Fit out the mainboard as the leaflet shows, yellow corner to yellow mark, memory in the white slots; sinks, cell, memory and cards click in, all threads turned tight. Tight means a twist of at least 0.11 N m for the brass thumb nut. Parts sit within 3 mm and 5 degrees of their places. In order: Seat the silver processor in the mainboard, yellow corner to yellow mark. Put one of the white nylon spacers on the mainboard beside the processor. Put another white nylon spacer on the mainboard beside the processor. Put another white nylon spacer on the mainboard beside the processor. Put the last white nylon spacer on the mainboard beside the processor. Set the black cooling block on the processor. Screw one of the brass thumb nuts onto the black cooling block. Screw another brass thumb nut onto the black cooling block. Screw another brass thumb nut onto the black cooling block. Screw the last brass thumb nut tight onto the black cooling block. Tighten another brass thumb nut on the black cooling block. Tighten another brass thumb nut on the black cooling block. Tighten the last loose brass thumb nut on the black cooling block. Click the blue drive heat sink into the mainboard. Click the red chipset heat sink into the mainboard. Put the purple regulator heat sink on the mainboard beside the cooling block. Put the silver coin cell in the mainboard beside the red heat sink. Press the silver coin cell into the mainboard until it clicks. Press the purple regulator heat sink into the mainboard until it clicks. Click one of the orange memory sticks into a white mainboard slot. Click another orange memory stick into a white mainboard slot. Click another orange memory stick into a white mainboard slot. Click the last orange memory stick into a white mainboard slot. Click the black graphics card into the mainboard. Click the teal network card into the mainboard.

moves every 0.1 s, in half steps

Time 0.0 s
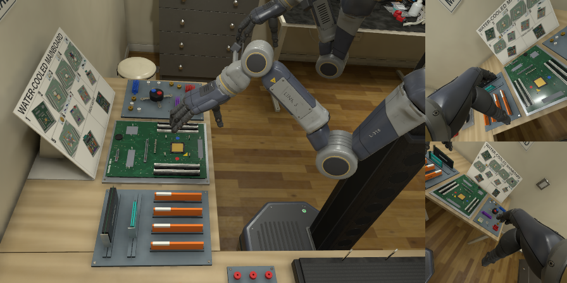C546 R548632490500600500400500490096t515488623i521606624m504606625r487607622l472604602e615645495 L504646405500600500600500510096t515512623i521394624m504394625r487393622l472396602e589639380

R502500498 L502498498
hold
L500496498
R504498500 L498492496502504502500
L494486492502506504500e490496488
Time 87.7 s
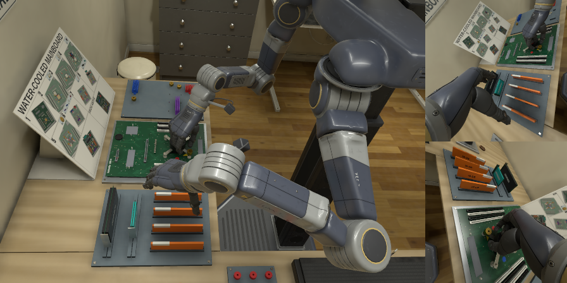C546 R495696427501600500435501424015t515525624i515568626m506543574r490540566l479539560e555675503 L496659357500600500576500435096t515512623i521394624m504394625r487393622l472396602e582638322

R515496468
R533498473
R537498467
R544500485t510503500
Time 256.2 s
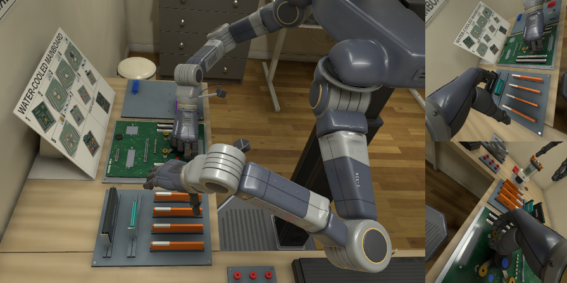C546 R500696426500600500506500400020t515529624i524564625m506564626r490540566l479539560e522651524 L496659357500600500576500435096t515512623i521394624m504394625r487393622l472396602e583638322

R502498502498502500500t500504500i500495500m500495500
Rt500504500m500494500
R502500502500504500500t500504500i499500500m500499500
Rt500504500m500500499
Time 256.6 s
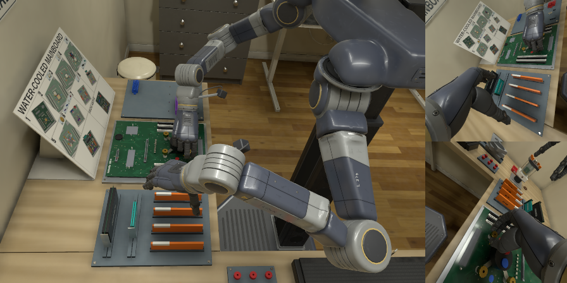C546 R501696425500600500503500400012t515534624i524562626m506561626r490540566l479539560e523652524 L496659357500600500576500435096t515512623i521394624m504394625r487393622l472396602e582638322

R500500504500502500500t500504500
R500498504500504500500t500502499i500497499m500497499
R502498502t501510496i499491497m500492497r500501498l500500498
R502500502500502500500t502518493i498487496m500488495r500500497
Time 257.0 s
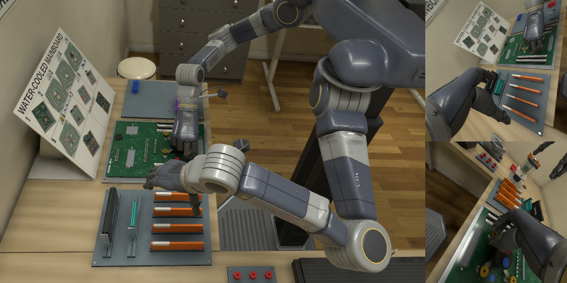C546 R501696426500600500502500400009t515536624i524561625m506560625r490540565l479539558e523652524 L496659357500600500576500435096t515512623i521394624m504394625r487393622l472396602e582638322

R502500502500506500500t501515495i498490497m500490496r500500497l501500497
R502498502500520500500t501514495i499492497r500500497
R502498502500534502500m499492497r500500497l501501498
R502498502500542502500t502514495r500500497l500500498
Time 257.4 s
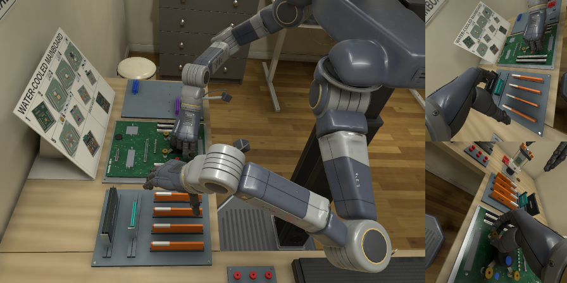C546 R501696426500600500483500401008t513537624i524559625m506560625r490540562l479540555e526655524 L496659357500600500576500435096t515512623i521394624m504394625r487393622l472396602e582638322

R500498502500542500500t503514495i498493498m499491496r500500497l500500498
R500498502500526500500t505514495r500500497l500500498
Rt506517494i498492498m499489495r500501497l500501498
R500498504500502500500t507519493i498491497m499488495l500501498
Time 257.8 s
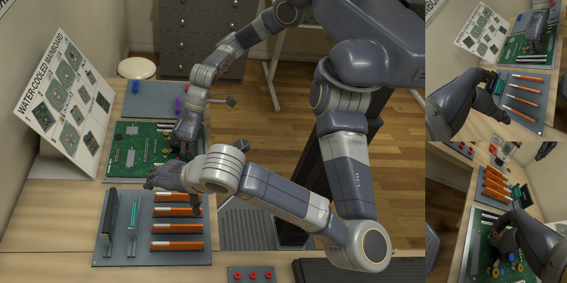C546 R501696425500600500468500405008t512537624i524560625m506560625r490541558l479540553e531658524 L496659357500600500576500435096t515512623i521394624m504394625r487393622l472396602e582638322

Rt507521491i497489496m500487494
R500498502m500488494r500501499l500501499
Rl500501499e494494502
Rt507521492m499489495r499501499
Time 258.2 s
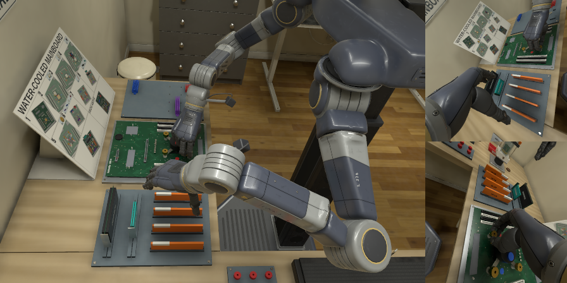C546 R500696426500600500468500405006t514537623i524561626m506556624r490542557l478541551e531658524 L496659357500600500576500435096t515512623i521394624m504394625r487393622l472396602e582638322

Ri498487495m500493497r499501499
Rt505514495i498489496m500498499
Rt505516494i498488496m500497499r500501499
R504498502500510500500t505514495i497489496m500498499
R504498502500528500500
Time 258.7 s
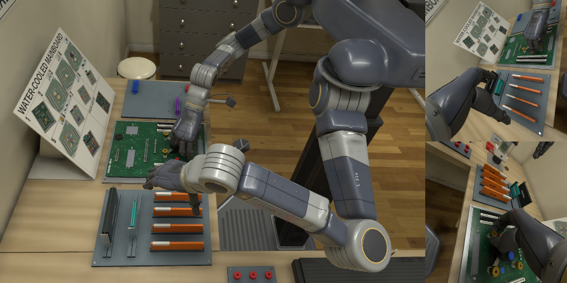C546 R500696426501600500462500407007t514537623i524561626m506557624r490543556l478542551e531658524 L496659357500600500576500435096t515512623i521394624m504394625r487393622l472396602e582638322

R504498500500532500500t505515495m500497499
Rt506516494i498488496m500495498
Rt508519492i498487495m500494497
Rt508521491i497486495m500493497
hold
Rt509521491
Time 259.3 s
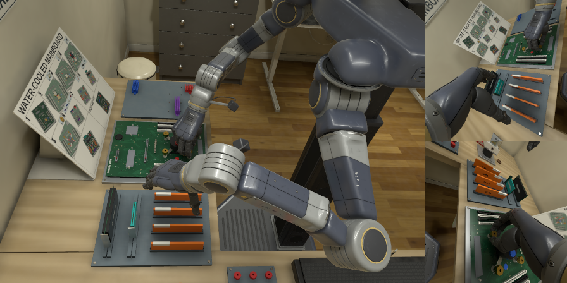C546 R500696426501600500452500412007t513537623i524561625m506557624r490543556l478542551e535662522 L496659357500600500576500435096t515512623i521394624m504394625r487393622l472396602e582638322

hold
R504498502500516502500
R504498500500540500500
R504498500500558500500
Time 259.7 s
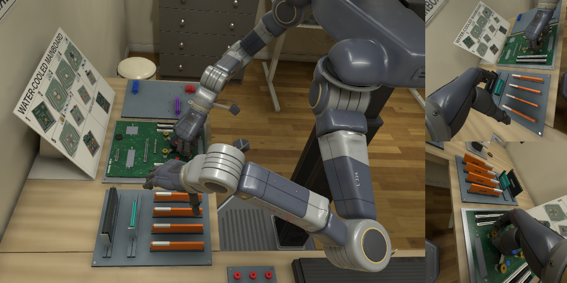C546 R501696426500600500436500423006t511537623i524561625m506557624r490543556l478542551e538664519 L496659357500600500576500435096t515512623i521394624m504394625r487393622l472396602e582638322

R504498500500564500500e539536453
R502498500500564500500t512521492
R500500502500564502500
R500500504502550502500t510522491m500490495
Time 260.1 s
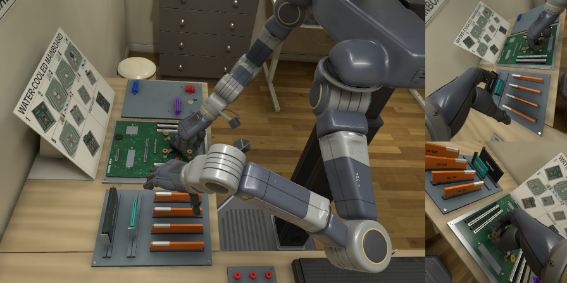C546 R501696425500600499408500460008t513536624i523560625m506559625r490543556l478542551e546671509 L496659357500600500576500435096t515512623i521394624m504394625r487393622l472396602e582638322

R500500504502526500500
Rm499493497
hold
Rm500496498
Rt505512496i499493497m500499499
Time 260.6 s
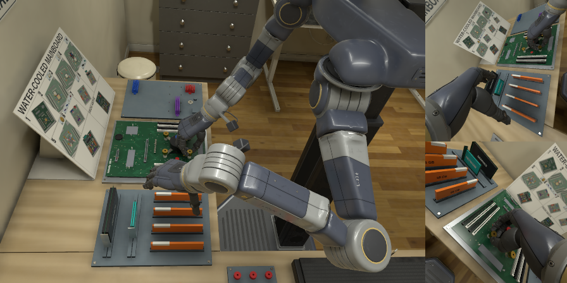C546 R501696426500600500406500466006t514536624i523561625m506555623r490543556l478542551e546672506 L496659357500600500576500435096t515512623i521394624m504394625r487393622l472396602e582638322

Rt500499500i500499500m501501500
Rt500498500i500501500m500502500
Rt500497500i499502500m500503500
Rt501497500i499504500m500504500
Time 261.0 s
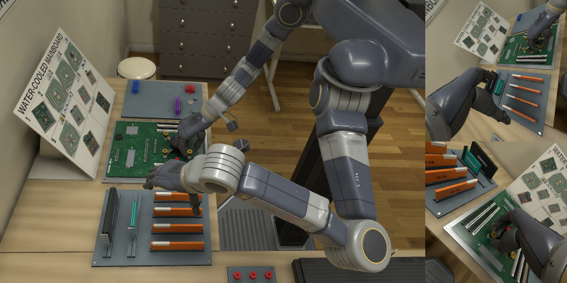C546 R501696426500600500406500466012t513533624i523563625m506557623r490543556l478542551e546672506 L496659357500600500576500435096t515512623i521394624m504394625r487393622l472396602e582638322

Rt501492500i500508500m500510501r500499502l500499501
Rt501490500i501508500m501514501r500497503l501497503
Ri501505500r500498506l501498505
Rm500505501r500499504l500499503
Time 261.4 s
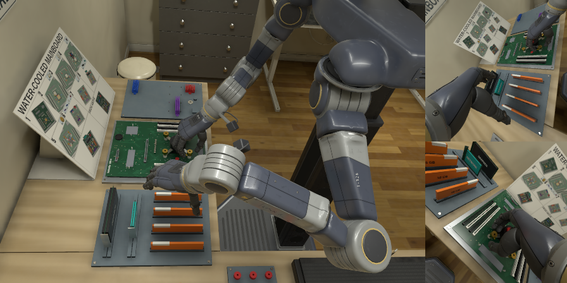C546 R501696425500600500406500466032t514524624i524571626m507571624r490540561l479539555e546672506 L496659357500600500576500435096t515512623i521394624m504394625r487393622l472396602e582638322

Rt501499501r500500503l500500502
R502492502r500500502l500501503
R502480502r500500502
R500466502r500500502l501500502
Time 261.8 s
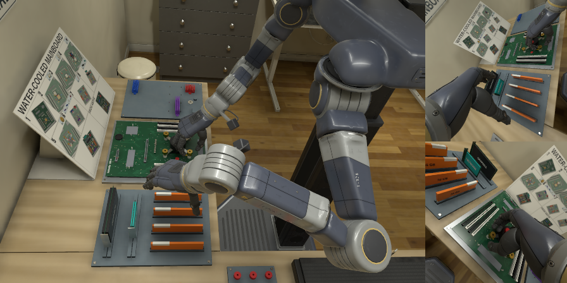C546 R501693425500600500406500466033t515523625i524571626m506571625r490540563l478540558e545672506 L496659357500600500576500435096t515512623i521394624m504394625r487393622l472396602e582638322

R498452504r500500502
R489456520r500500502l500500501e474488505
R471472549500504500500r500500502l500500501e499494524
R456486571500506500500e521502535
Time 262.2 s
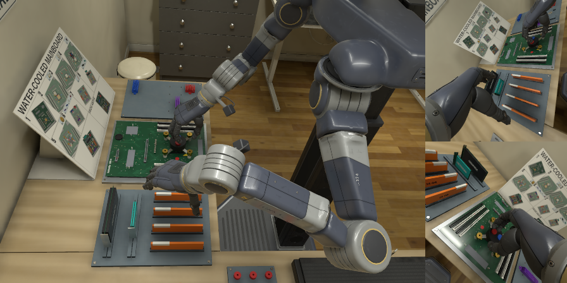C546 R495685434500600500405500468033t515523625i524571626m506571625r490540566l478539559e543670509 L496659357500600500576500435096t515512623i521394624m504394625r487393622l472396602e582638322

R448494584498506500500e533504539
R443498590500508500500e533500539
R441500592500508500500e525496535
R441500592500508500500e519494533
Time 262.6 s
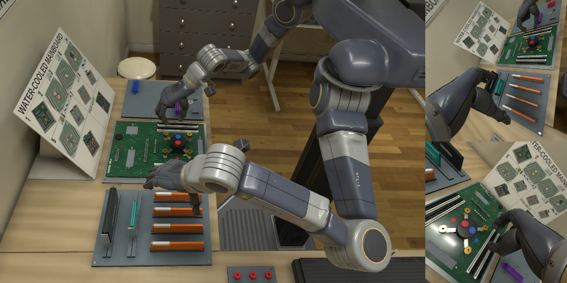C546 R483685452500600500404500473033t515523625i524571626m506571625r490540566l478539559e548670515 L496659357500600500576500435096t515512623i521394624m504394625r487393622l472396602e582638322

R443500592500508500500e511492532
R443498590500508502500e505490532
R443498590500508502500
R443498590500508500500
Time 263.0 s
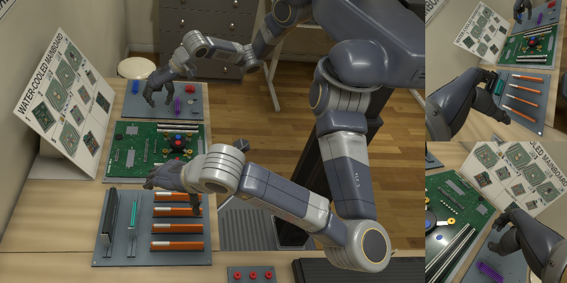C546 R470685471500600500402500479033t515523625i524571626m506571625r490540566l478539559e550668522 L496659357500600500576500435096t515512623i521394624m504394625r487393622l472396602e582638322

R443500592500508500500
R443500590500508500500
R443498590500508502500e483474535
R443498590502508502500
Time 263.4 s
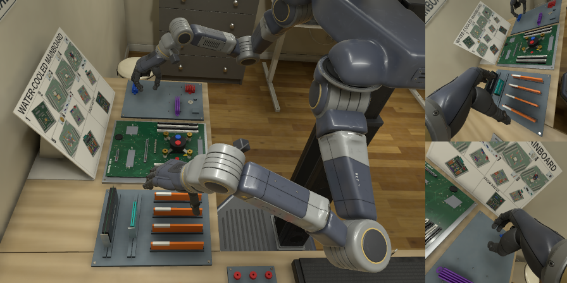C546 R457685491500600500401500484033t515523625i524571626m506571625r490540566l478539559e547663529 L496659357500600500576500435096t515512623i521394624m504394625r487393622l472396602e582638322

R443500592502508500500
R443500588500508500500
R444500584500508502500
R458510567500506502500
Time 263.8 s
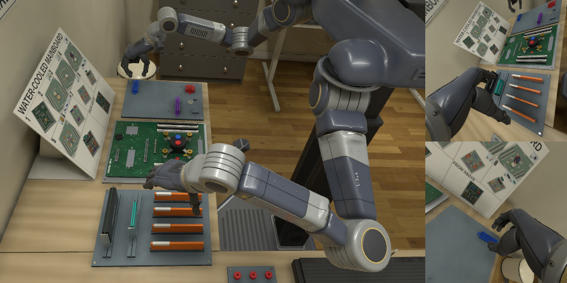C546 R444686510500600500400500490033t515523625i524571626m506571625r490540566l478539559e542658535 L496659357500600500576500435096t515512623i521394624m504394625r487393622l472396602e582638322

R477524539e494490508
R492534516
R500540504
R502538500
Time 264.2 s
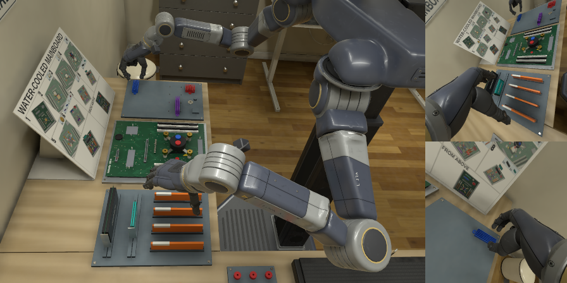C546 R442694513500600500400500491033t515523625i524571626m506571625r490540566l478539559e542657535 L496659357500600500576500435096t515512623i521394624m504394625r487393622l472396602e582638322

R502530500
R502518500
R502506500
hold
hold
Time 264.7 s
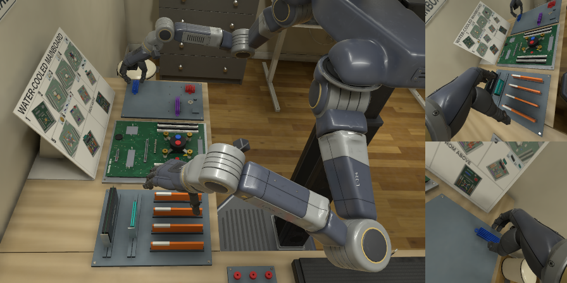C546 R442697513500600500400500491033t515523625i524571626m506571625r490540566l478539559e543659534 L496659357500600500576500435096t515512623i521394624m504394625r487393622l472396602e582638322

hold
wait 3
R502512500500502500500
R504524500
R504526500
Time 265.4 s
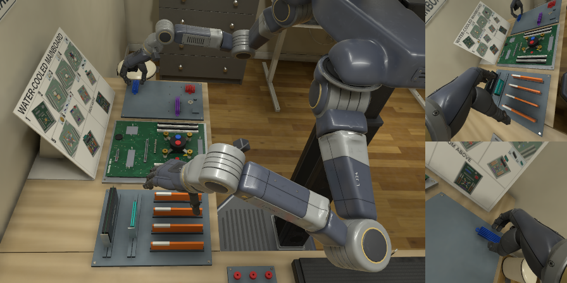C546 R442700513500600500400500491033t515523625i524571626m506571625r490540566l478539559e544660533 L496659357500600500576500435096t515512623i521394624m504394625r487393622l472396602e582638322

R502520500
R502510500
R502502500
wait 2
Rt500506500i500494500m500495500
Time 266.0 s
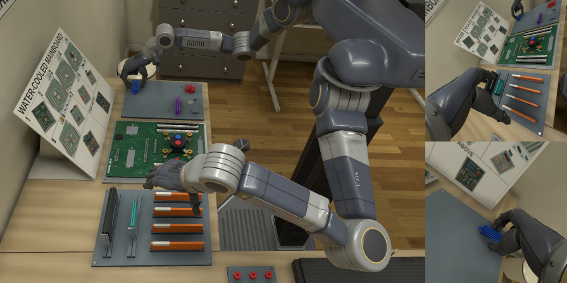C546 R442703513500600500400500491033t515523625i524571626m506571625r490540566l478539559e544661532 L496659357500600500576500435096t515512623i521394624m504394625r487393622l472396602e582638322

hold
Rt500506500i500494500m500495500
Rt500505500i500494500m500495500
Rt500505500i500494500m500495500
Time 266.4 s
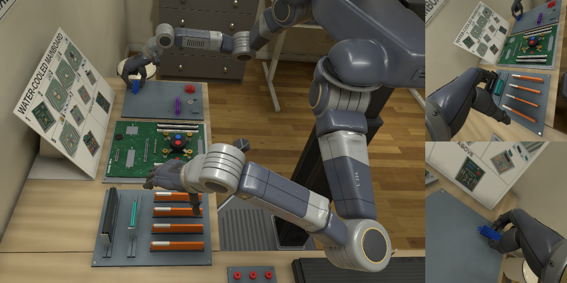C546 R442703513500600500400500491020t515529625i524564626m506565625r490540566l478539559e544661532 L496659357500600500576500435096t515512623i521394624m504394625r487393622l472396602e582638322

Rt500501500i500499500m500495500
Rt500507498i499497499m500498499r500500499
Rt501513496i499494498m500497498r500500497l500500498
Rt502518494i499492497m500495497l501500497
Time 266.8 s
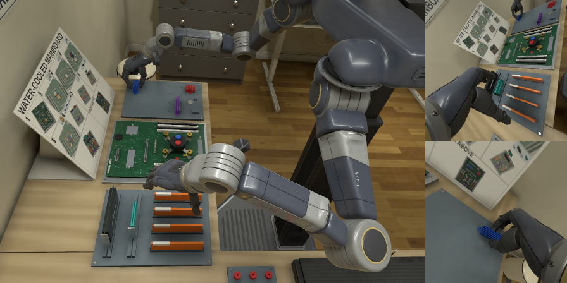C546 R442703513500600500400500491018t515530625i524563626m506564626r490540565l478539559e544661532 L496659357500600500576500435096t515512623i521394624m504394625r487393622l472396602e582638322

Rt502516495m500494497r500500497
Rt502515495r500500497l501501498
Rr500500497l501500498
Rr500500497l500500498
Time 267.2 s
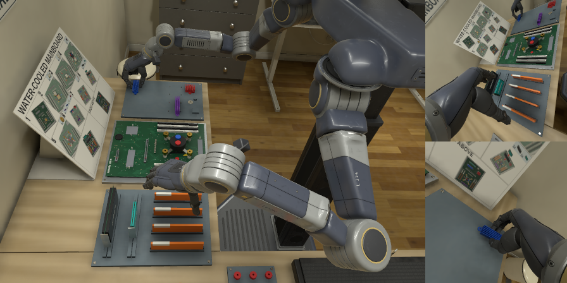C546 R442703513500600500400500491017t515531624i525563625m506564625r490540560l479540555e544661532 L496659357500600500576500435096t515512623i521394624m504394625r487393622l472396602e582638322

hold
Rt502514496r500501497l500500498
R502492500
R502482500l500501498
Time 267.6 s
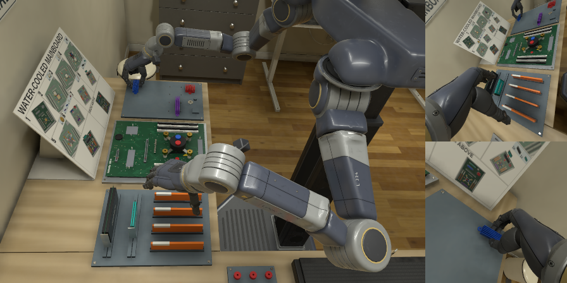C546 R442702513500600500400500491017t515531624i525563625m506564625r490541558l479540553e544660532 L496659357500600500576500435096t515512623i521394624m504394625r487393622l472396602e582638322

R502468498
R502458494r499501499l500501499
R505462472e488490506
R510476440
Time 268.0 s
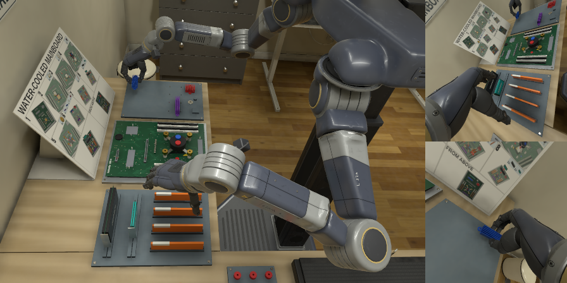C546 R443694509500600500400500492017t515531624i525563625m506564625r490541557l478541552e543659533 L496659357500600500576500435096t515512623i521394624m504394625r487393622l472396602e582638322

R514490416500502500500r500501499l500501499
R515496404
R515498400
R515498402500502500500e473504473
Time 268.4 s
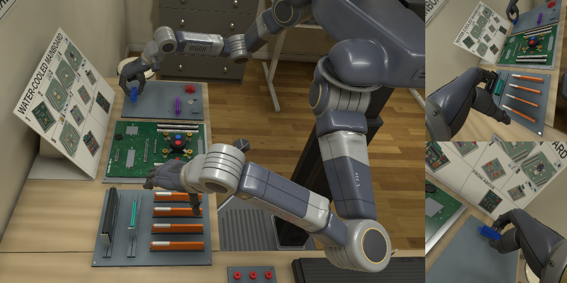C546 R446693487500600500400500493017t515531624i525563625m506564625r490542556l478542551e539661527 L496659357500600500576500435096t515512623i521394624m504394625r487393622l472396602e582638322

R515498402e469500473
R515498402e467498467
R515498402e465496463
R515498404500502500500e463494461
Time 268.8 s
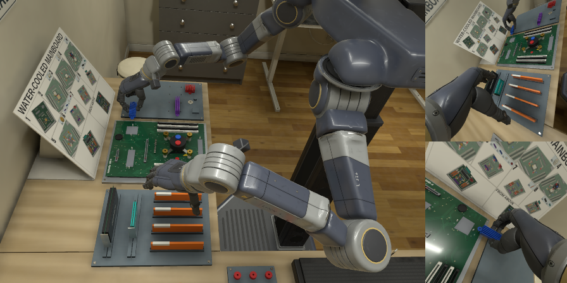C546 R449693465500600500400500494017t515531624i525563625m506564625r490542556l478542551e533661520 L496659357500600500576500435096t515512623i521394624m504394625r487393622l472396602e582638322

R515498404e461492457
R515498402498502500500e459490451
R515498402e458488447
R515498402e458484443
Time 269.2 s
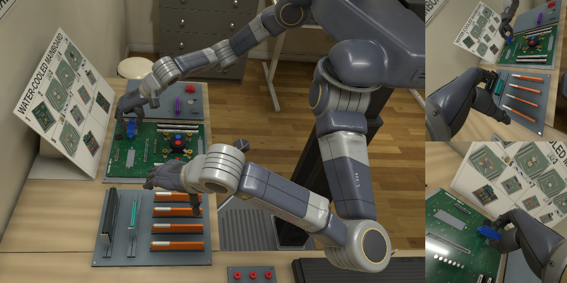C546 R452693443500600500400500495017t515531624i525563625m506564625r490542556l478542551e524659510 L496659357500600500576500435096t515512623i521394624m504394625r487393622l472396602e582638322

R515498404500502500500e460480439
R515496404e464478433
R513500414e472480437
R512508432e480486449
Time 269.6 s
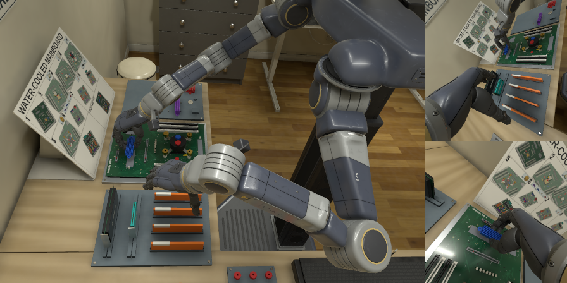C546 R454693423500600500400500496017t515531624i525563625m506564625r490542556l478542551e516655496 L496659357500600500576500435096t515512623i521394624m504394625r487393622l472396602e582638322

R509512458498502502500
R504514484
R502510500
R502504502
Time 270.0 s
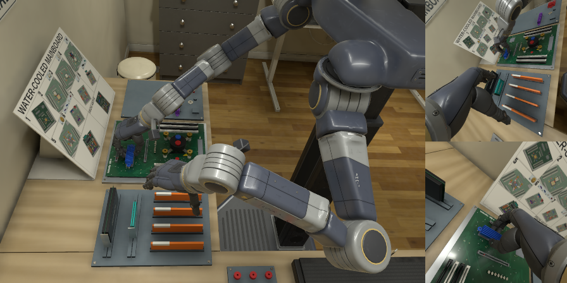C546 R455696419500600500400500497017t515531624i525563625m506564625r490542556l478542551e515654491 L496659357500600500576500435096t515512623i521394624m504394625r487393622l472396602e582638322

R502500502
hold
hold
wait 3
R502500502500498500500
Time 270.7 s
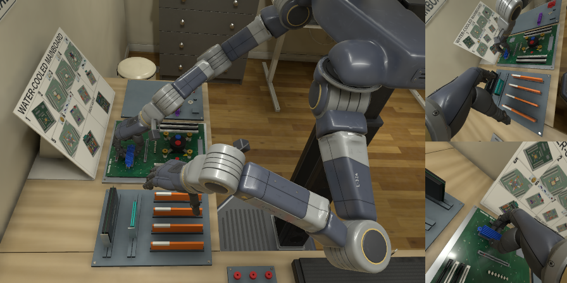C546 R455696419500600500400500497017t515531624i525563625m506564625r490542556l478542551e515654491 L496659357500600500576500435096t515512623i521394624m504394625r487393622l472396602e582638322

R502504502500498502500
R502506502
R502504502
R502506502
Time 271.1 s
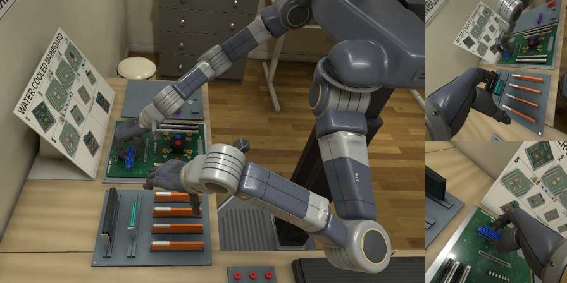C546 R455698419499600500400499496017t515531624i525563625m506564625r490542556l478542551e516655492 L496659357500600500576500435096t515512623i521394624m504394625r487393622l472396602e582638322

R502506502
Rt503514496i498491498r500501500
R502500502
hold
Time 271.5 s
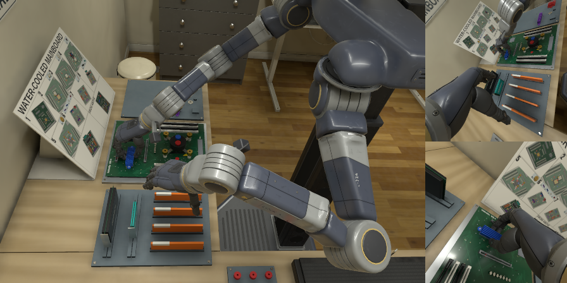C546 R455699419499600500400499496017t516531624i524563626m506564625r490543556l478542551e516655492 L496659357500600500576500435096t515512623i521394624m504394625r487393622l472396602e582638322

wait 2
R502500502t504528489i497484494m499487494r500500501l501499501
R502502502t507544475i496475489m499478489
R502504502t509552465i495470485m498474485
R502506502m496474485r500500499
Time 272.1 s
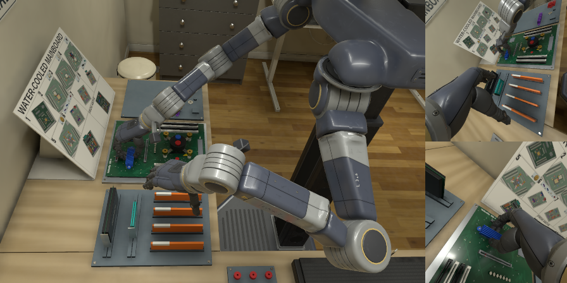C546 R455699419499600500400499496015t517532624i526562626m511562624r490543557l479541552e516655492 L496659357500600500576500435096t515512623i521394624m504394625r487393622l472396602e582638322

R502508500t508553464i492470485m494473485l500501499
R502512502
R502516502m498473485
R502522504
